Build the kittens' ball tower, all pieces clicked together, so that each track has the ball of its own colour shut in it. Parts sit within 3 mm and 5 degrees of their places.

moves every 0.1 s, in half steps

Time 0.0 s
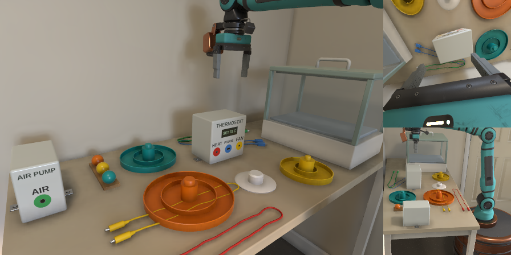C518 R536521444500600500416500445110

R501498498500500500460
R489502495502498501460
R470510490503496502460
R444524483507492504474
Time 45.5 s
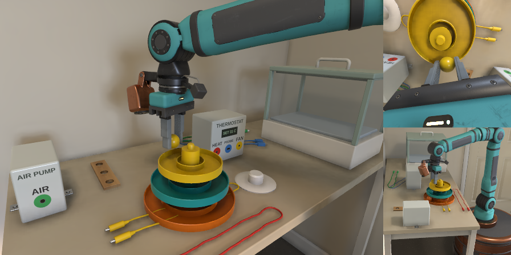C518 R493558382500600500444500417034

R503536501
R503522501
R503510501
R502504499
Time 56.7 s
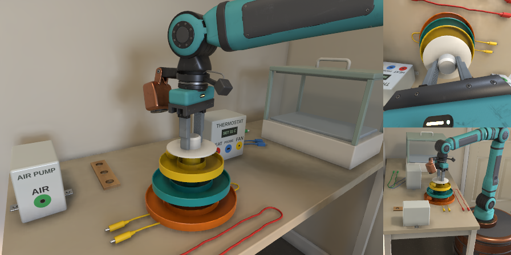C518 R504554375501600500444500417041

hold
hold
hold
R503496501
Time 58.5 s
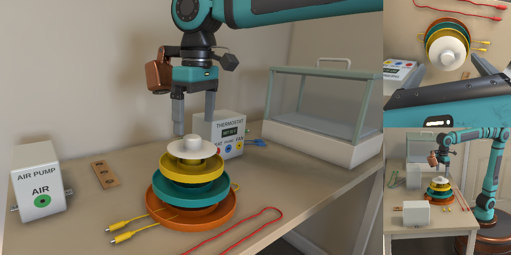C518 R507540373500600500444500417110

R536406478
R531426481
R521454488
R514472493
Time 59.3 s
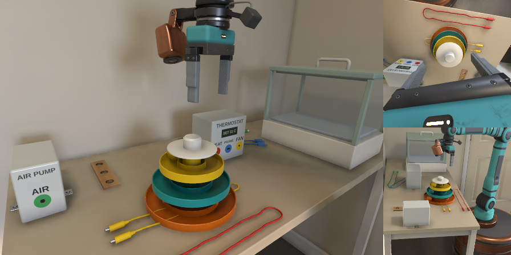C518 R513525369500600500444500417110

hold
hold
hold
hold
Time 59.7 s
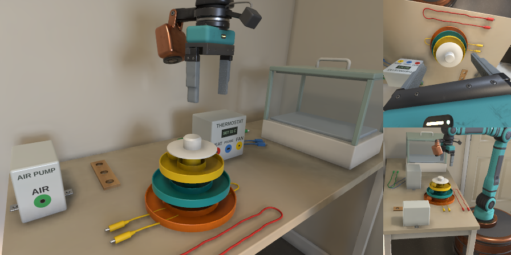C518 R513525369500600500444500417110

hold
hold
hold
hold
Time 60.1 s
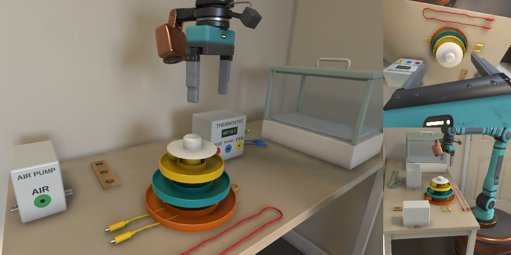C518 R513525369500600500444500417110

done
